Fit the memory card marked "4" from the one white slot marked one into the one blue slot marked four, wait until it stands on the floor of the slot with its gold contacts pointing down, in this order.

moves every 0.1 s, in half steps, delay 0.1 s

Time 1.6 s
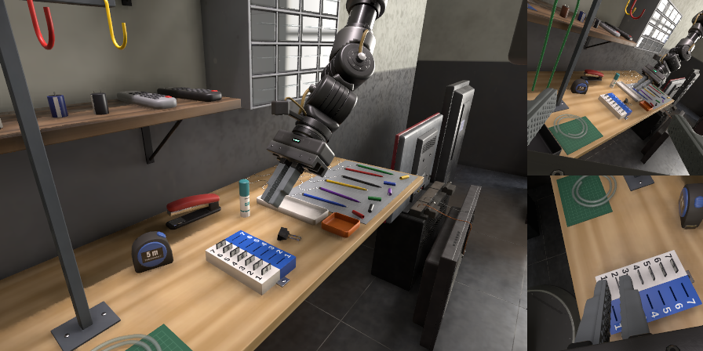C522 R504569373451575455431498572011e555467439 L454519246505510599597477497110e513501159

R524570482504484491500
R518546487502490493500
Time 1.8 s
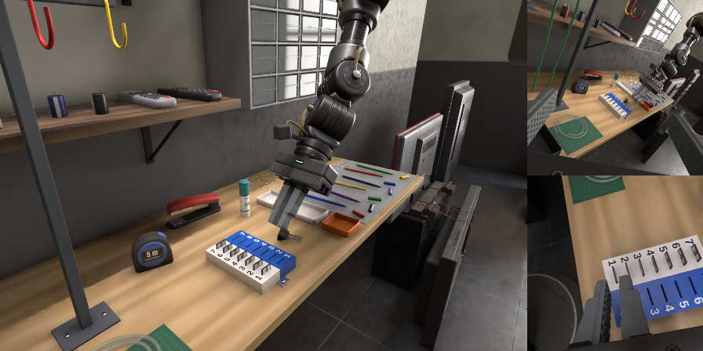C522 R507577371457578454426499568011e552472437 L454519246505510599597477497110e513501159

R511524493501494496500
R505510497501498498500
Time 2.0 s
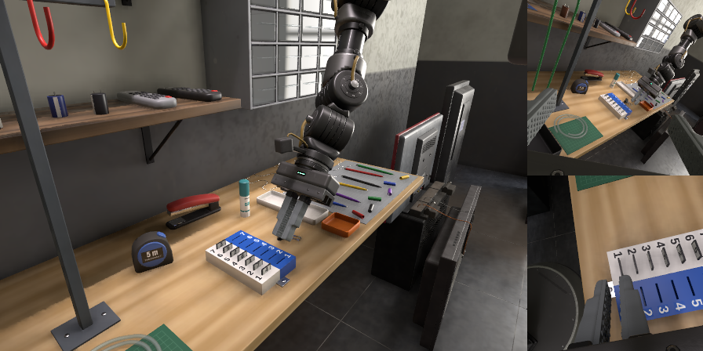C522 R508580370459578453425500566011e551474437 L454519246505510599597477497110e513501159

hold
hold
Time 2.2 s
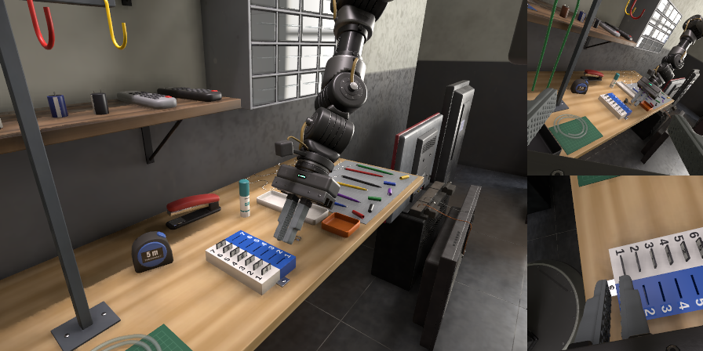C522 R508580370460579453425500566011e550475437 L454519246505510599597477497110e513501159

hold
R496502499
R493506498
R486514493
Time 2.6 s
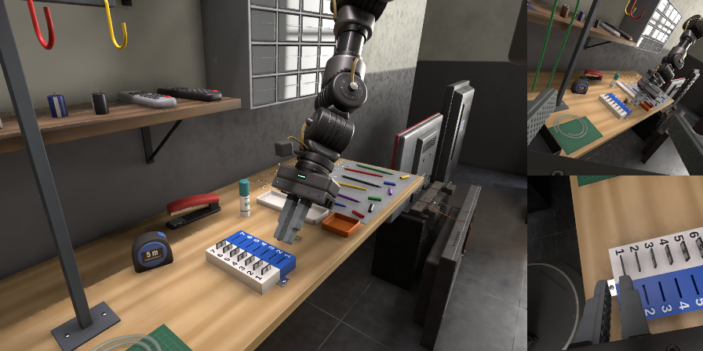C522 R508580369460579453425500566011e550475437 L454519246505510599597477497110e513501159

R481520488
R476526485500498500500
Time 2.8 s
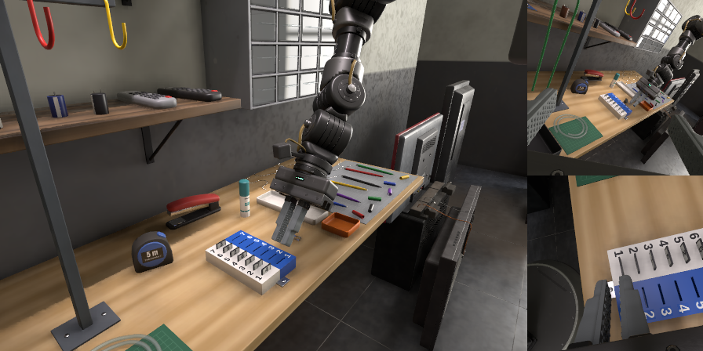C522 R506582369460579453425500566011e548477436 L454519246505510599597477497110e513501159

R475528483
R480526484e472526486
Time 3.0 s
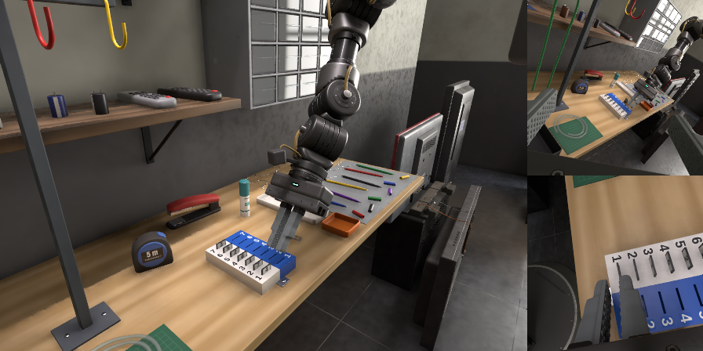C522 R504585367460579453424500565011e546480435 L454519246505510599597477497110e513501159

R484524485
R489518488
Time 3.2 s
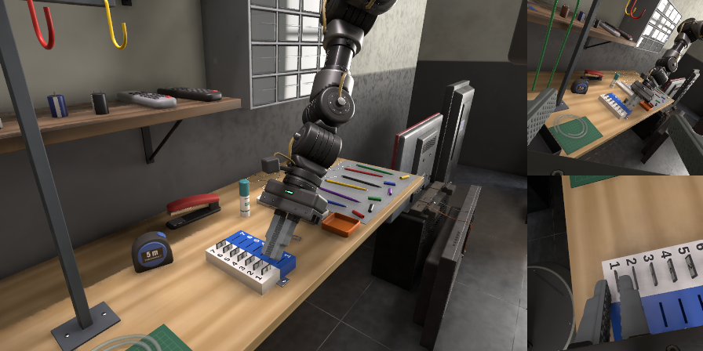C522 R502587366460579453424500565011e543483433 L454519246505510599597477497110e513501159

R492516492
R494512493
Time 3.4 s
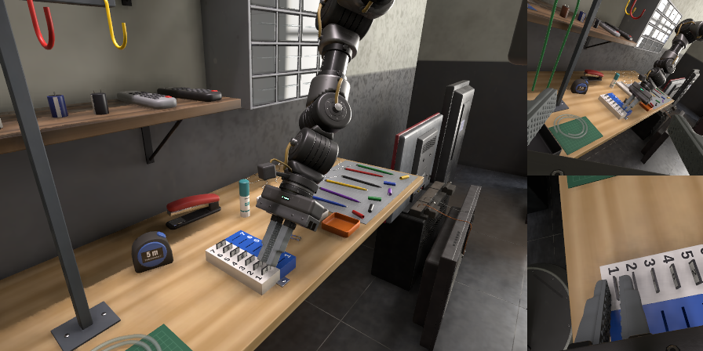C522 R500589365460579453424500565011e542484433 L454519246505510599597477497110e513501159

R497510495
R497506497
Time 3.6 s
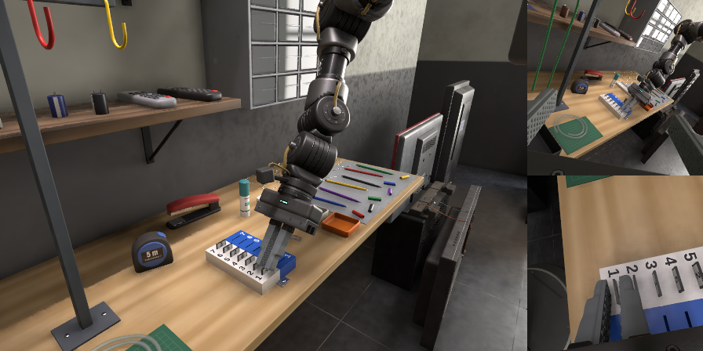C522 R500591364460579453424500565011e541485432 L454519246505510599597477497110e513501159

hold
hold
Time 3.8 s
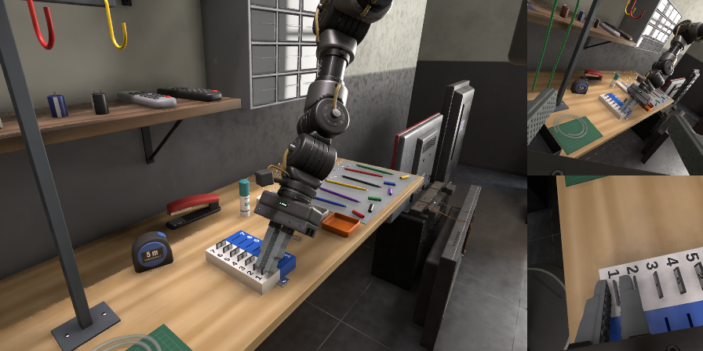C522 R500591364460579453424500565011e541486432 L454519246505510599597477497110e513501159

R500498500500500500490
hold
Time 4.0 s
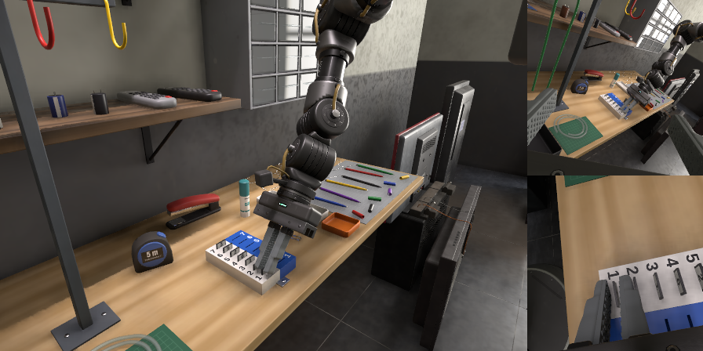C522 R500591364460579453424500565011e541486432 L454519246505510599597477497110e513501159

hold
hold
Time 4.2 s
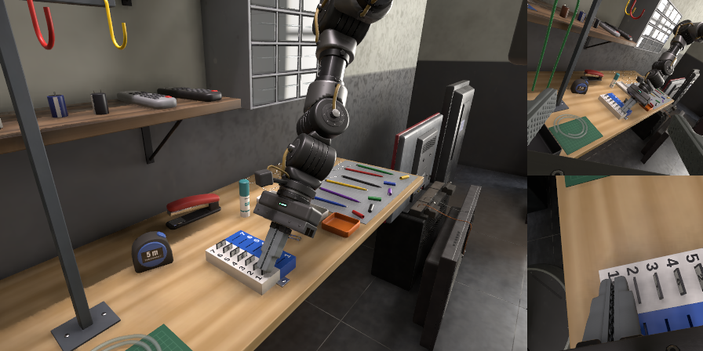C522 R500591364460579453424500565001e541486432 L454519246505510599597477497110e513501159

hold
hold
R500494500
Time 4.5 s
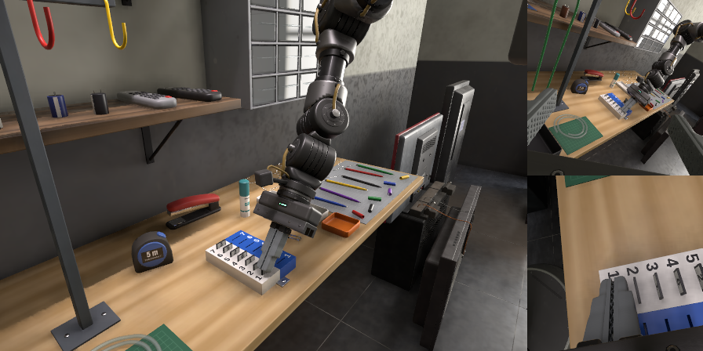C522 R500591364460579453424500565001e541486432 L454519246505510599597477497110e513501159

R500486500
R500478500
